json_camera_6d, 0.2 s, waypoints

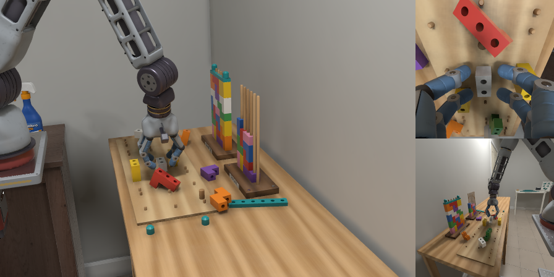R -127 56 1237, -3 82 57, -96 13 -23, 35, tips 19 -26 146, 18 25 146, -18 25 146, -18 -25 146. Camera 1386, -4 -94 -35
{"arm": {"position": [-0.127, 0.056, 1.237], "rotation": [0.266, 0.557, -0.787, -0.964, 0.132, -0.232], "gripper": 0.035, "thumb": [0.019, -0.026, 0.146], "index": [0.018, 0.025, 0.146], "middle": [-0.018, 0.025, 0.146], "ring": [-0.018, -0.025, 0.146]}}

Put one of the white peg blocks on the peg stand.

{"arm": {"position": [-0.128, 0.072, 1.248], "rotation": [0.264, 0.555, -0.789, -0.964, 0.134, -0.228], "gripper": 0.033, "thumb": [0.019, -0.026, 0.146], "index": [0.018, 0.025, 0.146], "middle": [-0.018, 0.024, 0.146], "ring": [-0.018, -0.024, 0.146]}}
